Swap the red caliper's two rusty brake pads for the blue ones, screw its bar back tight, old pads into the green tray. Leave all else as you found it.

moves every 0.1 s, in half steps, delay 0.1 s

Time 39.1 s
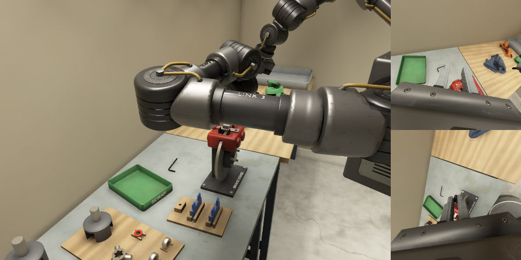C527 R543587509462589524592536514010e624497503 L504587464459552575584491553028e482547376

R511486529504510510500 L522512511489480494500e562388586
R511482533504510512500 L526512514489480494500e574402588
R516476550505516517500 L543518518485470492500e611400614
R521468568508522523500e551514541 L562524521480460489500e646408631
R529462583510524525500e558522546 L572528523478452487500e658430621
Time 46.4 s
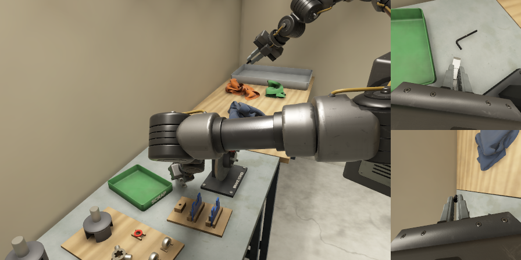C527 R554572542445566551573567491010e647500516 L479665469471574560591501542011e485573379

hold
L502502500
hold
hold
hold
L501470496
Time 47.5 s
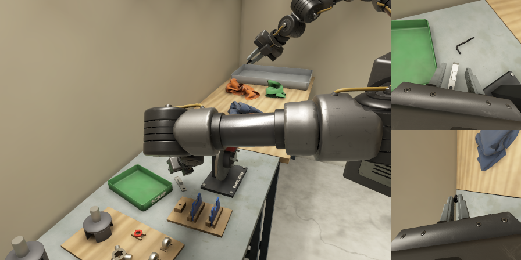C527 R554571542445566551573568491010e647500516 L477654469470574560590500544053e483565376

L448412541498480500500e506444536
L458410541498480500500e511442543
L486406541500478500500e516442548
L521412533500476500500
L557424528500476500500
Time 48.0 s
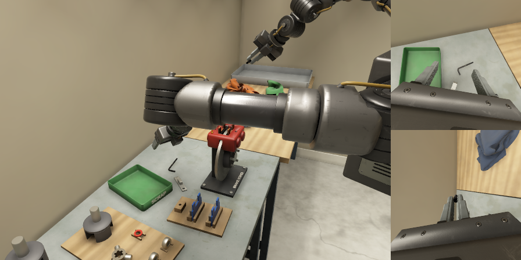C527 R554571542445566551573568491010e647500516 L467630479461574554581500559080e485551385

L582438522500478500500
L594448518498482500500
L597452515498484500500e550458573
L601456513500482498500e566444583
L602458506500482498500e579426581
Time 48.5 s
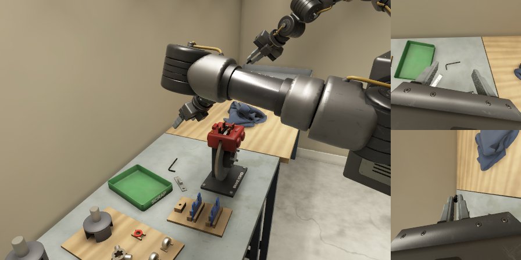C527 R554572542445566551573567491010e647500516 L487612485451574546568500573080e495539402

L602460494498482500500e593412575
L602466480498482500500e601410565
L597474463498480498500e605412552
L593480449498480498500e610416542
L588486442498482500500e616420533
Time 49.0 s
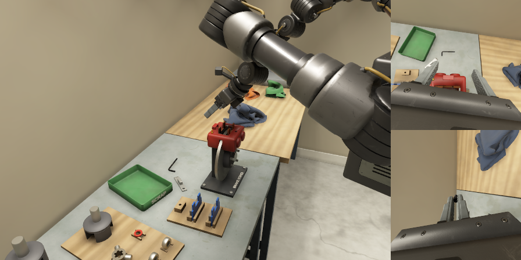C527 R554571542445566551573568491010e647500516 L515602482445575537554499584080e519517420

L580494441498482500500e603442524
L548520460498486498500e560486523
L515540481
L499536494498498498500
hold
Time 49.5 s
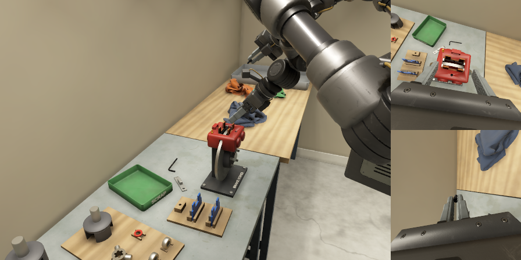C527 R554571542445566551573568491010e647500516 L531603471440575529543499590080e539507428

hold
hold
hold
hold
L492522503500500500496
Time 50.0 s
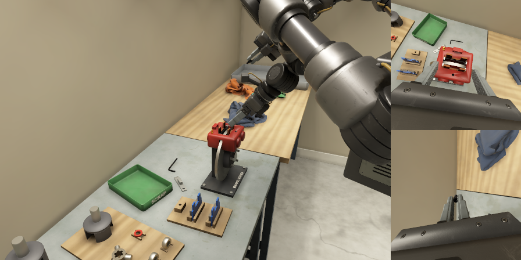C527 R554571542445566551573568491010e647500516 L530605471440575528543500591080e539508429

L485542506
L487544506
L494532503
L498516500
hold
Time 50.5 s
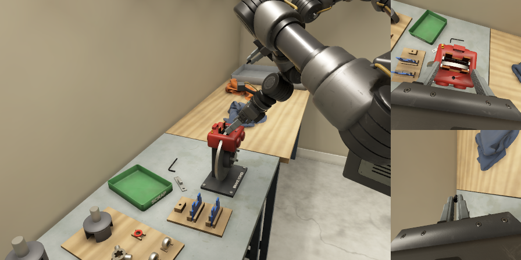C527 R554572542445566551573567491010e647500516 L528614472440575528542500591076e538515431

hold
L500498500500500498460
L500500500498500498460
L500500500500500500460
L500500500500500500460
